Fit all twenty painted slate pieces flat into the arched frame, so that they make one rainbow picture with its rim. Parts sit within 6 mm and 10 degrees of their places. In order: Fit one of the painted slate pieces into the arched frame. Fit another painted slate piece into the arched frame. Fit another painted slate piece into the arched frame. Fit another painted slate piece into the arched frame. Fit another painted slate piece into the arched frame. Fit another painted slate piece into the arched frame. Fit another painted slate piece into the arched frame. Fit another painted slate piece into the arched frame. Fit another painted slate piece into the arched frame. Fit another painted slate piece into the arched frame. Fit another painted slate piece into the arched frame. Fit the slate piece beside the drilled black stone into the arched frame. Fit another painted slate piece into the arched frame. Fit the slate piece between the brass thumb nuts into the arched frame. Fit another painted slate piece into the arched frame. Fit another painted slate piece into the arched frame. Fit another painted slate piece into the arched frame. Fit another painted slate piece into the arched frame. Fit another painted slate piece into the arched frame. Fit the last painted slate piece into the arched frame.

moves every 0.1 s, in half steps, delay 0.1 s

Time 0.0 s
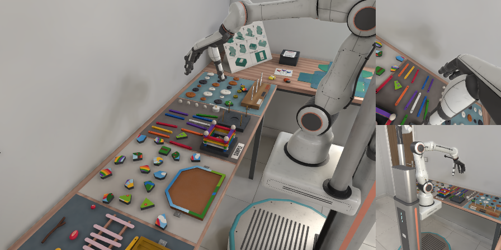C535 R517626528500600500411500546136t521485675i530648677m506649678r482650673l460647646e626548451

hold
Ri499500500m500498500
Ri497500500m500473498r500485502l500497502
Ri494500500m501437479r501441491l502469509
Ri493500499m502424446r502417458l509424494
Rm503446440r503431425l510415454
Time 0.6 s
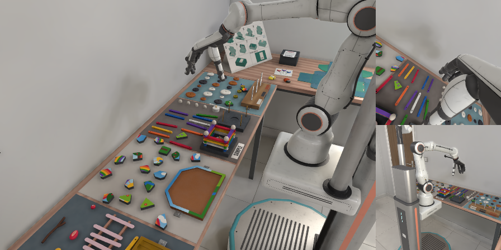C535 R517626528500600500411500546126t521485675i527648677m506615673r482625674l461637651e626548451

Rm502478458r502470436l506447436
Rm501495484l501486452
R500500500m500499491r501500492l500500482
Ri500501500m500500494r501500497l501502492
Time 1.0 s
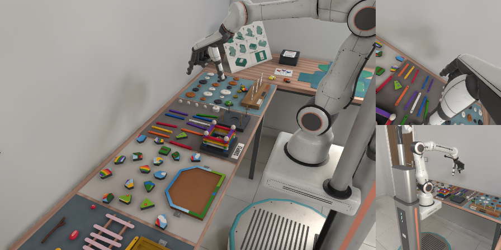C535 R517625528500600500411500546096t521484675i522643678m509562612r485557597l469554593e627548451

R503500498499502498500t500506501i500496500
R506500495498508497500t500511501i500490500m500500498
R511502491495516491500t500513501i500488500
R514504486492526486500t500513500i500489500
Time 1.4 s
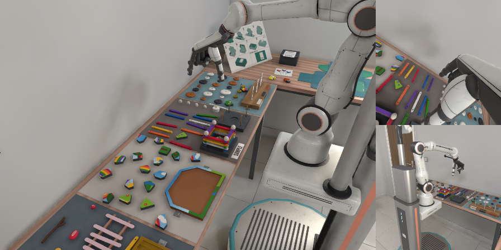C535 R517626528501600499413501549087t522491676i522637678m509562606r486557594l470556585e627548451

R521506481485536481500t500512500i500488500
R529508475480546478500t500512500i500488500
R533512471475554474500t500513500i500489500
R535512473471556477500t500512500i500488494
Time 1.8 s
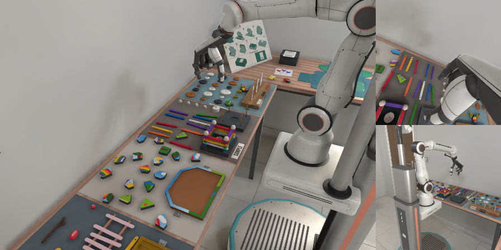C535 R522627523512598487430518569063t522507677i522621678m509562605r486557594l470556585e626548453

R536512472468556479500t500510499i500488488
R540512471465556482500t500509494i501488481
R542512472466554486500t500510485i500495489
R542514472466554489500t501508483i501497491
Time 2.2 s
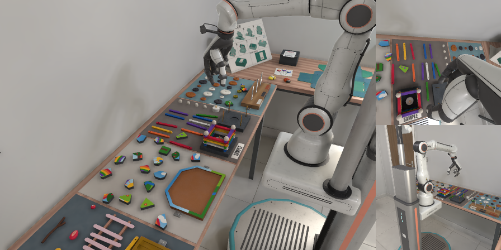C535 R530630515513590459468543584040t522521675i522604665m509562605r486557594l470556585e622547456

R539512475467548493500t500503491i501498496
R534510478472540497500t501504493i500500499
R526508482479530499500t500505498i500498500m500500499r500500498l500500498
R516504488486520498500t500501496i500499499m501500500r499500500l500500499
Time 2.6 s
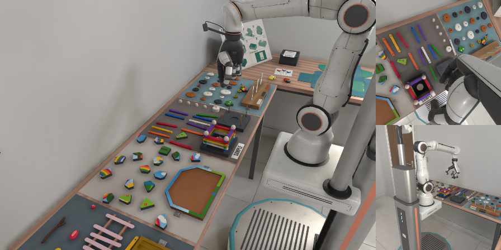C535 R538632509497578437500563578030t523530659i523601657m509562605r486557594l470556585e622547455

R511502494492510499500t499500502i500498499m501500500r499500500
Rt501505498i501494498m500500497r500501497l501500498
Rt501501498i500501500m499500500r500500501l501500500
Rr500500501
